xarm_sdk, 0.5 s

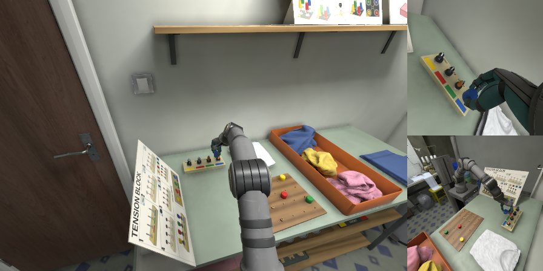R 652 -108 926, 0 0 -100, 99 15 0, 21, tips 13 23 104, 20 57 105, 5 57 105. Base. Camera 26 135 1482, 80 -22 -56, -27 -96 0
arm.set_servo_cartesian([651.9, -107.8, 925.8, -179.8, 0.1, 98.4])
arm.set_gripper_position(222)
arm.move_thumb(12.6, 23.3, 104.4)
arm.move_index(19.9, 56.7, 104.9)
arm.move_middle(5.2, 57.3, 105.2)
base.move(0.0, 0.0, 0.0)

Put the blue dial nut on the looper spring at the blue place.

arm.set_servo_cartesian([664.6, -93.0, 925.8, -180.2, 0.2, 99.4])
arm.set_gripper_position(70)
arm.move_thumb(14.0, 35.2, 101.1)
arm.move_index(19.3, 52.1, 104.1)
arm.move_middle(5.3, 51.6, 103.0)
